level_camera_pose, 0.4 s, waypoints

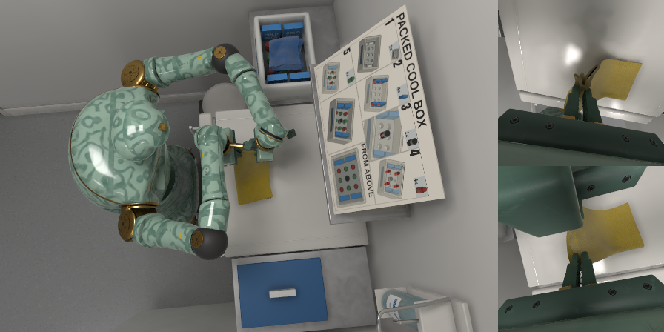R -37 1151 286, 35 94 3, 9 0 -100, 4. L 29 1152 292, -17 99 -1, 9 1 -100, 8. Base. Camera 1277, 0 98 21, 100 0 0
R491788322535594503509500400004 L507788323483599499509501400008 B500500500

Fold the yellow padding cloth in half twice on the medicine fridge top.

R490775322535594503509500400002 L506775323483598499509501400004
